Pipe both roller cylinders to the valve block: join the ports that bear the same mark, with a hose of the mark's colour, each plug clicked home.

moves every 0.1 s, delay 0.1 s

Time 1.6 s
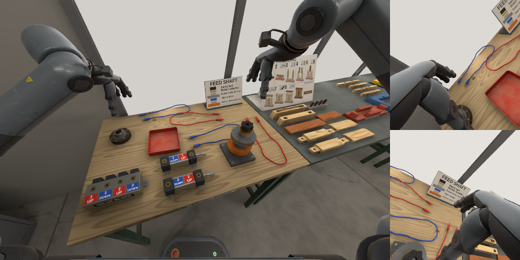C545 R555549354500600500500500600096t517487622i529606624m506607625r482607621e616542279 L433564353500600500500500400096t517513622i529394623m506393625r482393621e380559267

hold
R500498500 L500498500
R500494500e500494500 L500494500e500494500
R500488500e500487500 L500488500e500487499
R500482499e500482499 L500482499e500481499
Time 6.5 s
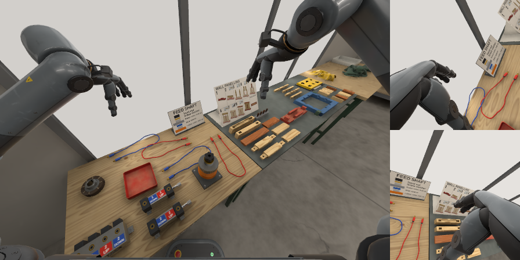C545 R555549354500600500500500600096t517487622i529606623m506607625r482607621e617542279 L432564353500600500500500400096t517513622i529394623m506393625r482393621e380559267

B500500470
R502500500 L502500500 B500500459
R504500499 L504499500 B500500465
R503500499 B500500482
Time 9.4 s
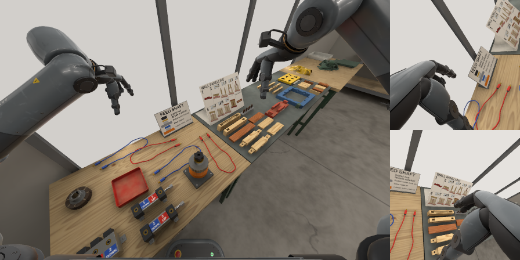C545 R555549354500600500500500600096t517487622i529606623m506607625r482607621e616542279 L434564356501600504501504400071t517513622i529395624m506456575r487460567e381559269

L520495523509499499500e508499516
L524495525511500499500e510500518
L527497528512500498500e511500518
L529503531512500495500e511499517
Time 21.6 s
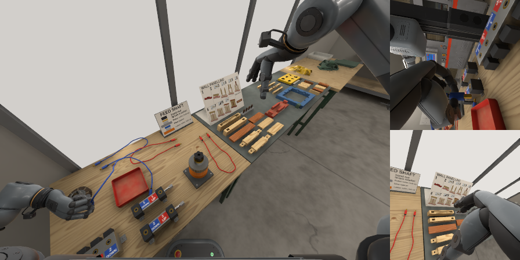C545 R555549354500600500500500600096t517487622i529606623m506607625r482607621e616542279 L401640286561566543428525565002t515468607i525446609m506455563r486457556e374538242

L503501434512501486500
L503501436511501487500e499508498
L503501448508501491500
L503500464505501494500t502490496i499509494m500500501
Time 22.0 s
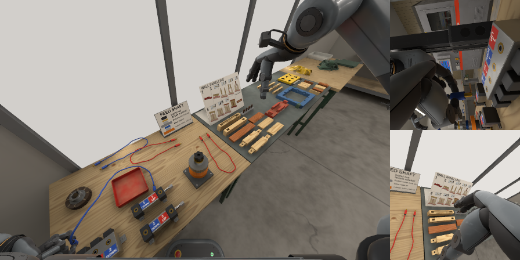C545 R555549354500600500500500600096t517487622i529606623m506607625r482607621e616542279 L402639257573544552434528570002t516469608i525445610m506455563r486457556e374539239

L501500480t502491496i499508495
hold
hold
hold
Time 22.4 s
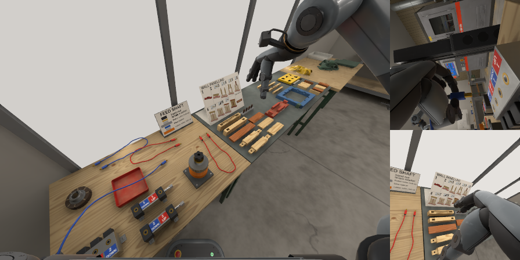C545 R555549354500600500500500600096t517487622i529606623m506607625r482607621e616542279 L402639247576538554436528571002t516469608i525445610m506455563r486457556e373541238

hold
hold
hold
L505508503497500501500
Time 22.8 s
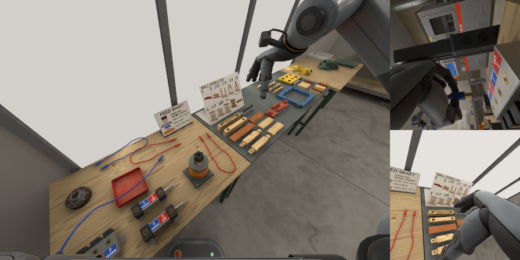C545 R555549354500600500500500600096t517487622i529606623m506607625r482607621e616542279 L402639247576538553436528571002t516469608i525445610m506455563r486457556e373541238

L509516505494500502500
L507520505495500502500
L503519503
L501512501
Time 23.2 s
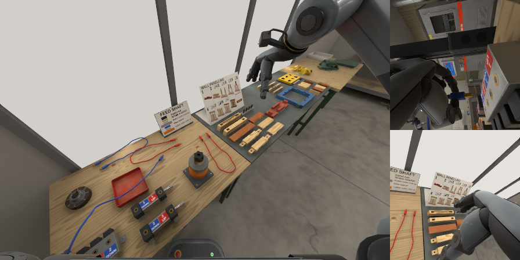C545 R555549354500600500500500600096t517487622i529606623m506607625r482607621e616542279 L405645249575542551435531570002t516469608i525445610m506455563r486457556e373544240

L501504500t502491496
hold
hold
L500500500
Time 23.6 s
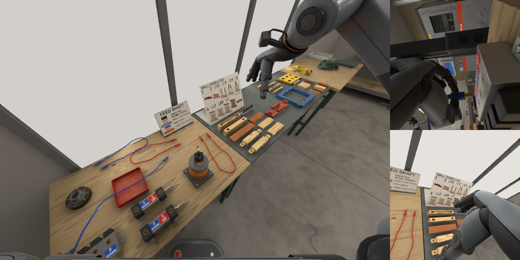C545 R555549354500600500500500600096t517487622i529606623m506607625r482607621e616542279 L406648249575543551435531569002t516469608i525445610m506455563r486457556e373547240

hold
hold
hold
hold
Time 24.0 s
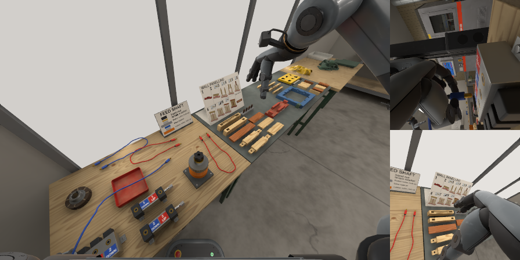C545 R555549354500600500500500600096t517487622i529606623m506607625r482607621e616542279 L405648249575543551435531569002t515469608i525445610m506455563r486457556e373547240

L500501500
L499503499t502492497
L499505499
L498505499
L499505499i500507496
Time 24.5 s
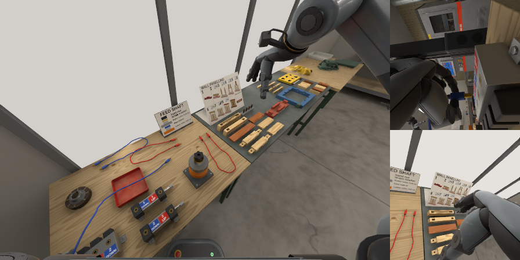C545 R555549354500600500500500600096t517487622i529606623m506607625r482607621e616542279 L405649249575543551435531569002t515469608i525445610m506455563r486457556e373548241

L500505500
L500504500
L499504500
L499503499
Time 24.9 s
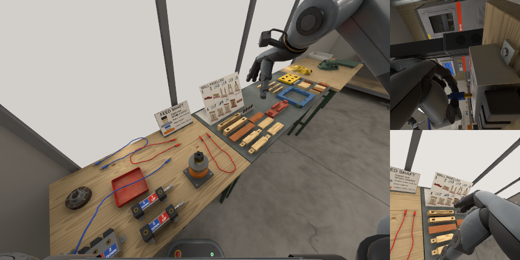C545 R555549354500600500500500600096t517487622i529606623m506607625r482607621e616542279 L405651249575543551435531569002t515469608i525445610m506455563r486457556e373551241

L498502499
L497502499t502490496i499509495
L496502499t503489496i499510494
L496503500t503488495i499512493
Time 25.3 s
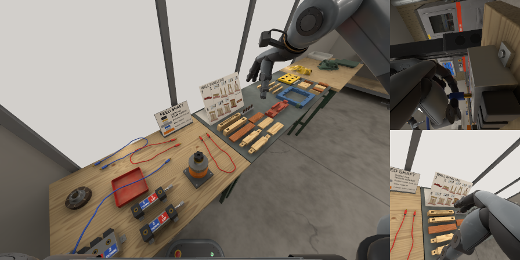C545 R555549354500600500500500600096t517487622i529606623m506607625r482607621e616542279 L404652248575543551435531569002t515469608i525445610m506455563r486457556e373552241

L497504500t504487494i499513492
L498504500t504486493i499514491
L497504500
L497504500
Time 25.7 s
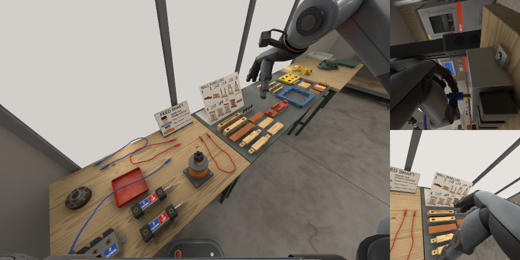C545 R555549354500600500500500600096t517487622i529606623m506607625r482607621e616542279 L403652248575543551435531569001t514467607i525445609m506455563r486457556e373552241

L499500500500500500500t506486494i499515491
L499500501
hold
L499500500
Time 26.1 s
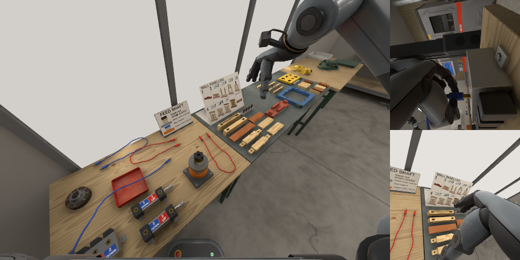C545 R555549354500600500500500600096t517487622i529606623m506607625r482607621e616542279 L403653248575543551435531569000t513467607i525446610m506455563r486457556e373552241

hold
hold
Li499514491
Lt505490496i499511494
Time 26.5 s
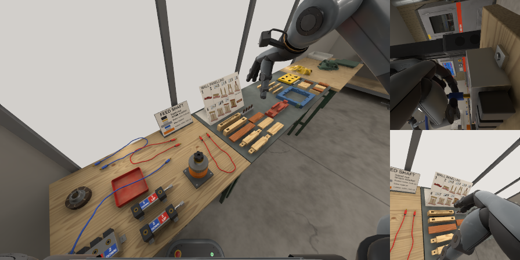C545 R555549354500600500500500600096t517487622i529606623m506607625r482607621e616542279 L403653248575543551435531569001t514467607i525446610m506455563r486457556e373553241

L499498500t504493498i499508496m500500499
L500495500500501501500t504492497i499509495
L503493500t504493497i500508495
L507494500
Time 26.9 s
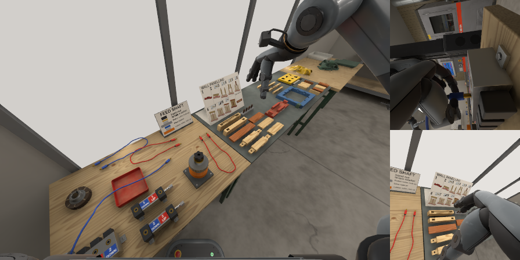C545 R555549354500600500500500600096t517487622i529606623m506607625r482607621e616542279 L403652248575543550435531570002t514468608i525445610m506455563r486457556e373551241

L507497501m500500501
Lt503492497
hold
hold
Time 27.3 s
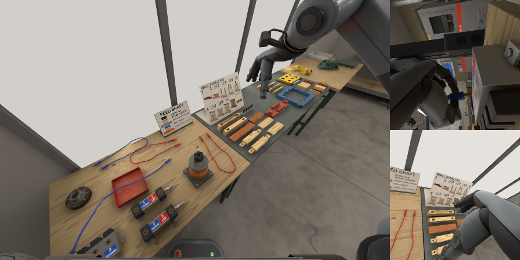C545 R555549354500600500500500600096t517487622i529606623m506607625r482607621e616542279 L405650248575543550435531570002t515469608i525445610m506455563r486457556e373549241

hold
L500501501
L500502502
L500504501
L500504500
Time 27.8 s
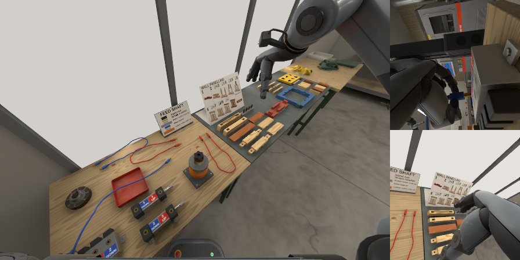C545 R555549354500600500500500600096t517487622i529606623m506607625r482607621e616542279 L405651249575543550436531570002t515469608i525445610m506455563r486457556e373550241

L500504499
L499503499
L498502499
L498502499t503490496i499509495
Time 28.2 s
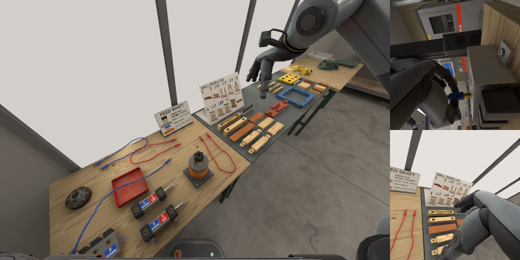C545 R555549354500600500500500600096t517487622i529606623m506607625r482607621e616542279 L405652249575543550436531570002t515469608i525445610m506455563r486457556e373551241

L497502500t503489495i499510494
L497502500t503487494i499511493
L498502499t504486494i499512492
L500503498t505486494i499514492
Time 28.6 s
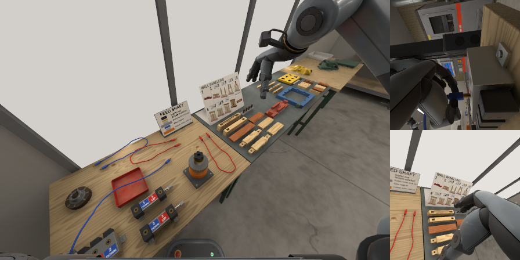C545 R555549354500600500500500600096t517487622i529606623m506607625r482607621e616542279 L403652248575543550435531570001t514468607i525445610m506455563r486457556e373552241

L499503498t505485494i499514491
Li499515491
L499503499
L499504500
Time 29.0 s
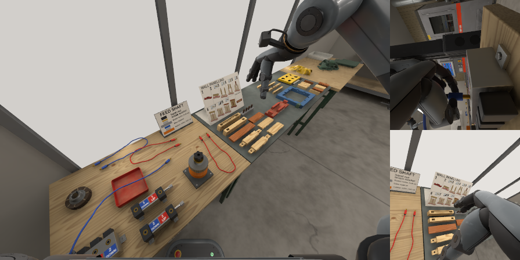C545 R555549354500600500500500600096t517487622i529606623m506607625r482607621e616542279 L403653248575543550435531570000t513467607i525445610m506455563r486457556e373552241

hold
L499501500500500500500
hold
hold
hold
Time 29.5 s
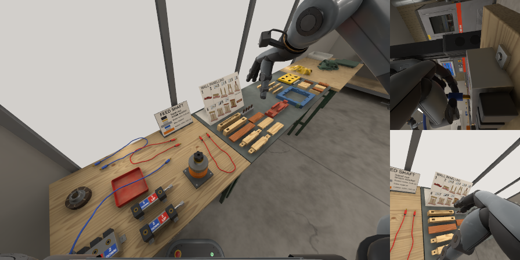C545 R555549354500600500500500600096t517487622i529606623m506607625r482607621e616542279 L403653248575543550435531570000t512467607i525445610m506455563r486457556e373552241

hold
hold
L498499499
L498496499501500501500
L497495499
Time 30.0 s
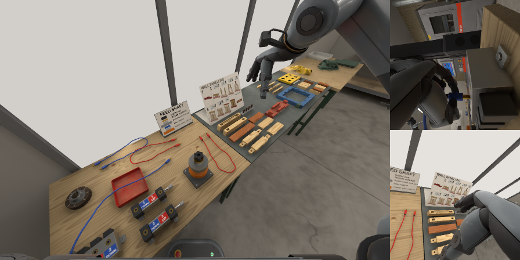C545 R555549354500600500500500600096t517487622i529606623m506607625r482607621e616542279 L403652248575543550435531570000t513467607i525446610m506455563r486457556e373552241

L497496498t506489496i499512493
L498498498t505493497i499508495m500500499
hold
hold
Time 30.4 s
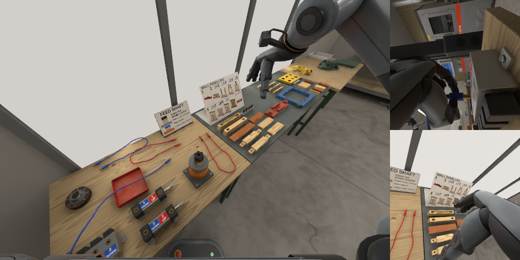C545 R555549354500600500500500600096t517487622i529606623m506607625r482607621e616542279 L402651247575543551435530570001t513468608i525446610m506455563r486457556e373550240

Lt504491497
hold
hold
L502500501
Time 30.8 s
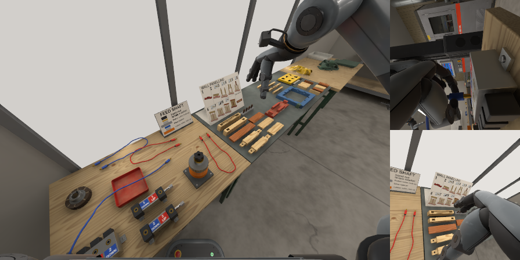C545 R555549354500600500500500600096t517487622i529606623m506607625r482607621e616542279 L402651247575543551435530570002t514469608i525446610m506455563r486457556e373550240

L503500503
L503501503
L501503502
L500504500
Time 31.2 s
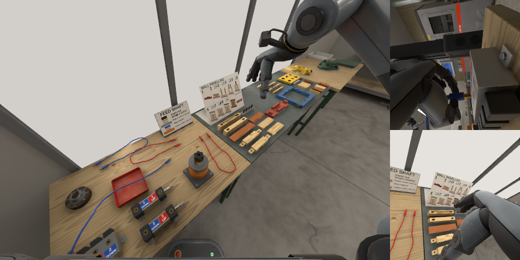C545 R555549354500600500500500600096t517487622i529606623m506607625r482607621e616542279 L403651248575543551435530570002t514469608i525446610m506455563r486457556e373550240

L500504499
L499503500
L498502500
L497501499
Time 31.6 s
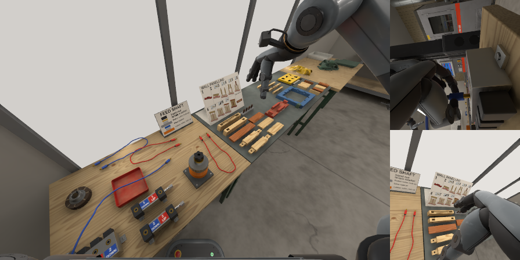C545 R555549354500600500500500600096t517487622i529606623m506607625r482607621e616542279 L403653248575543551435530570002t514469608i525446610m506455563r486457556e373552241

L497500499
L498501499
hold
L499501500
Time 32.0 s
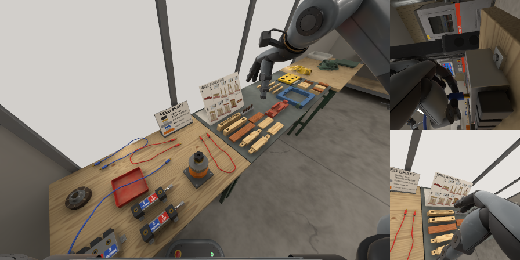C545 R555549354500600500500500600096t517487622i529606623m506607625r482607621e616542279 L402653248575543551435530570002t514468608i525445610m506455563r486457556e373553241

L498501500t503490496i499510495m500500501
L498502500t503488495i499511494
L500502500t503487494i499512493
Lt504486493i499514491
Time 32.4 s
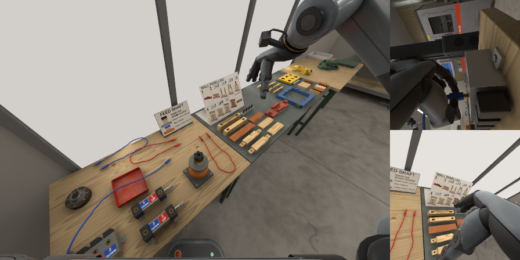C545 R555549354500600500500500600096t517487622i529606623m506607625r482607621e616542279 L401653248575543551435530570001t514468608i525445610m506455563r486457556e373553241

L500502500t505485493i499515490
Lt505485493
L499501501
L499501501
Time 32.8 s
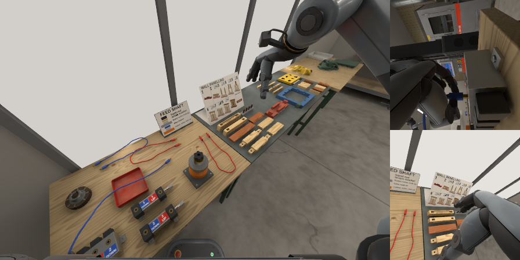C545 R555549354500600500500500600096t517487622i529606623m506607625r482607621e616542279 L402654247575543551435530570000t513467608i525445610m506455563r486457556e373553241

hold
L500501502
Lt505487494i499514491
L499502502
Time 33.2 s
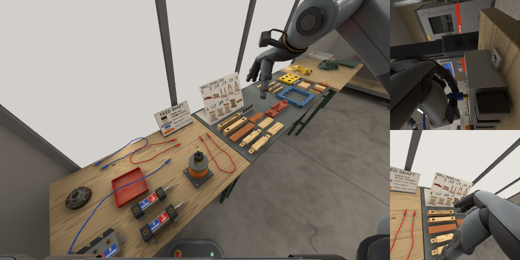C545 R555549354500600500500500600096t517487622i529606623m506607625r482607621e616542279 L402654248575543551435531570000t513467608i525445610m506455563r486457556e373553241

L498503501
L499503501
L500503502t504487494
L500503502
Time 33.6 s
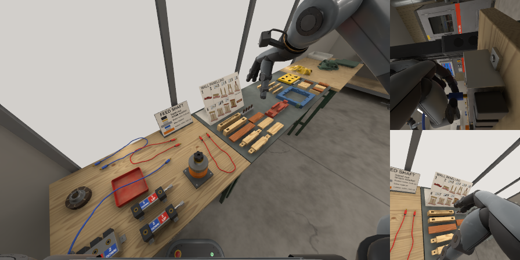C545 R555549354500600500500500600096t517487622i529606623m506607625r482607621e616542279 L402654248575543550435531570000t513467608i525445610m506455563r486457556e373554241

hold
hold
hold
Lt504488495i499513492
L499501500t502494498i499507497
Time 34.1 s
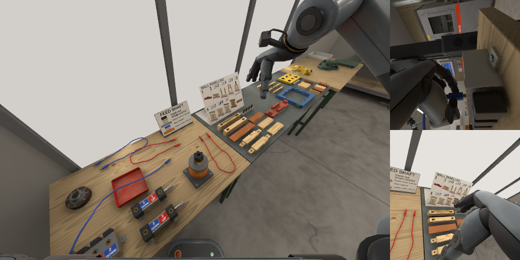C545 R555549354500600500500500600096t517487622i529606623m506607625r482607621e616542279 L402654248575543550435531570000t513467608i525445610m506455563r486457556e373554241

L498500499t500501500i500501500
Li500499500
L499500500t500502499i500498499
L500499500t500502499i500498499
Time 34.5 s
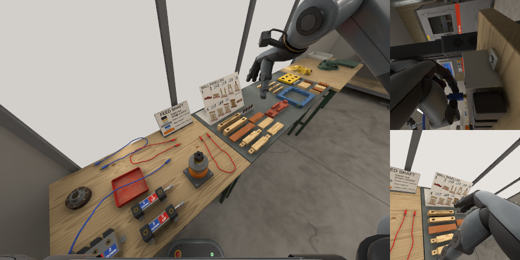C545 R555549354500600500500500600096t517487622i529606623m506607625r482607621e616542279 L402654247575543551435530570003t512469608i525444611m506455563r486457556e373554241

Lt500503499i500497499
L501497502t502505500i501492499m500501505r500502504
L501494503t504503500m500502507r500501505
L501492504t504500501m500502507r500500506
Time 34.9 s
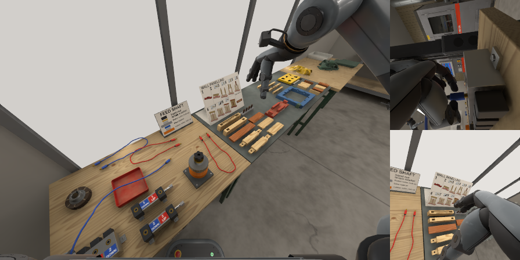C545 R555549354500600500500500600096t517487622i529606623m506607625r482607621e616542279 L402653248575543551435530570009t513473607i525438609m506456566r487458558e373553241

L502492503i500499500m500500506r500501506
L501495502m500499505r500501505
Lt501499500
L500499500r500501502
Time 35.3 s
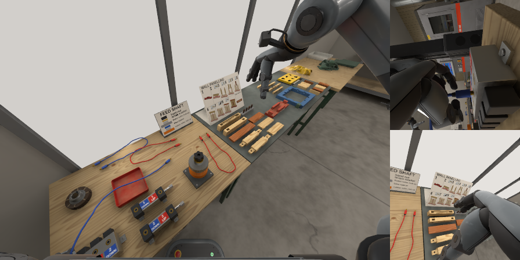C545 R555549354500600500500500600096t517487622i529606623m506607625r482607621e616542279 L402651249575543551435530570009t517472608i526436609m506456574r487459565e373550241

hold
Lt500498500i500502500
L502500501t501498499i500503499
L504499502t500499500i500502500
L503498502t500497500i500505500
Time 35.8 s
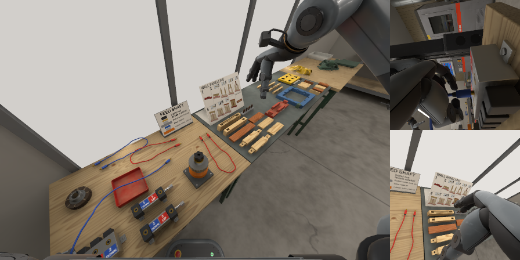C545 R555549354500600500500500600096t517487622i529606623m506607625r482607621e616542279 L403650249575543551435530570007t517470607i525438609m506456575r487460566e373550240

L502499501
Lt500497500i500505500
Lt500497500i500505500
Lt500497500i500505500
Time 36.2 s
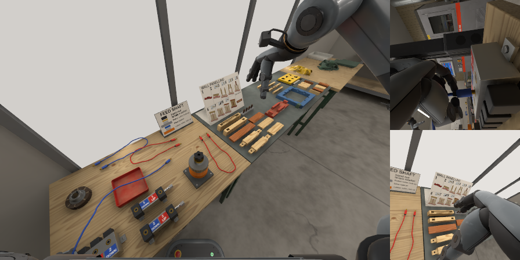C545 R555549354500600500500500600096t517487622i529606623m506607625r482607621e616542279 L404650250575543551435530570002t517468608i525443609m506456574r487460566e373549240

Lt500497500i500503500
Lt500496500i500500499
L500500500t501498499i500504498
Lt501493496i499508495m500500498r500499498
Lt502490494i499512493m500500497r500500497
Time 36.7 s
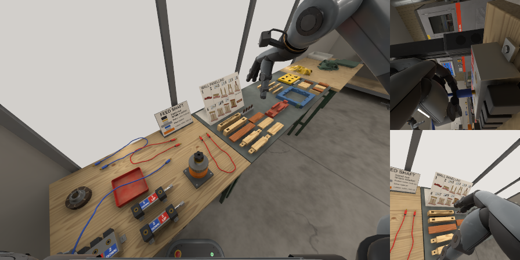C545 R555549354500600500500500600096t517487622i529606623m506607625r482607621e616542279 L404650250575543551435530570000t517465608i525444609m506456574r487460566e373549240

L499501500t502489494i499512493m500500497
L498503499m500500497r500500497
L497505499t501492497i499508496m500500497r500500497
L496507500t502491496i499509495m500500497
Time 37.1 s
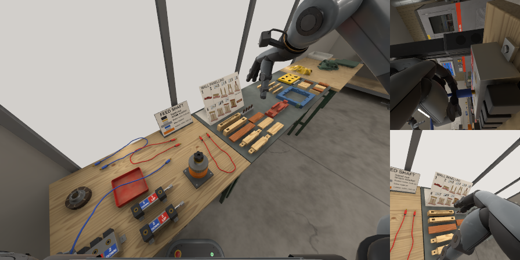C545 R555549354500600500500500600096t517487622i529606623m506607625r482607621e616542279 L403650250575543551435530570000t517464607i525447608m506456571r487460563e373550241

L496508501t502490495i499510494m500500497r500500497
L497510501i499511494m500500497
L497511502m500500497r500499497
L496510503m500500497
